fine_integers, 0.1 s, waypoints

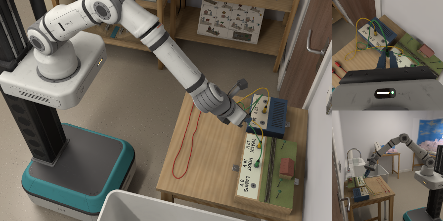R 779 -43 146, 52 44 -74, 75 -64 15, 10. Base. Camera 792 -867 1175, -20 58 -79, 94 33 0
77878,-4290,14583,-24859,-12431,-10555,982,0,0,0

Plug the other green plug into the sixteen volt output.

81313,787,13250,-23451,-8924,-13338,14,-5,-2,-3
